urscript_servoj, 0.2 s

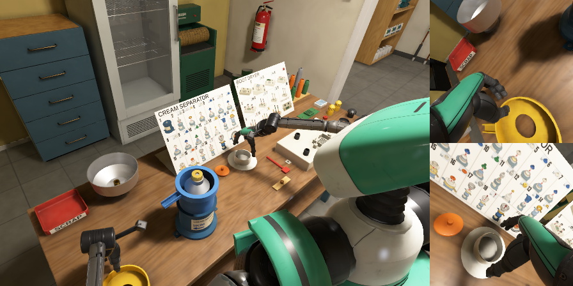R joints 95 25 -105 65 75 -39 30, 696 -94 812, 0 0 -100, 94 34 0, 96, tips 15 -9 124, 24 102 125, 7 102 125, -10 40 66, -22 39 59. L joints 120 114 -125 113 70 -58 15, 353 501 795, -27 -4 -96, -95 -16 28, 19, tips 15 -29 124, 24 -63 126, 6 -64 125, -10 -40 66, -21 -39 59. Torso joints 219. Camera -80 401 1586, 70 -31 -64, -36 -93 6
servoj([1.6510, 0.4423, -1.8355, 1.1274, 1.3110, -0.6738, 0.5294]) # right
rq_move(0) # right
set_thumb([0.015, -0.009, 0.124]) # right
set_index([0.024, 0.102, 0.125]) # right
set_middle([0.007, 0.102, 0.125]) # right
set_ring([-0.010, 0.040, 0.066]) # right
set_little([-0.022, 0.039, 0.059]) # right
servoj([2.0873, 1.9850, -2.1877, 1.9805, 1.2166, -1.0078, 0.2665]) # left
rq_move(203) # left
set_thumb([0.015, -0.029, 0.124]) # left
set_index([0.024, -0.063, 0.126]) # left
set_middle([0.006, -0.064, 0.125]) # left
set_ring([-0.010, -0.040, 0.066]) # left
set_little([-0.021, -0.039, 0.059]) # left
set_torso([0.219])

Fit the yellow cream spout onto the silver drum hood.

servoj([1.6531, 0.4442, -1.8356, 1.1308, 1.3096, -0.6746, 0.5312]) # right
rq_move(2) # right
set_middle([0.006, 0.103, 0.125]) # right
set_little([-0.021, 0.040, 0.058]) # right
servoj([1.9834, 1.9354, -2.1937, 1.9554, 1.2081, -0.8913, 0.3088]) # left
rq_move(226) # left
set_thumb([0.015, -0.033, 0.124]) # left
set_index([0.024, -0.056, 0.125]) # left
set_middle([0.006, -0.059, 0.125]) # left
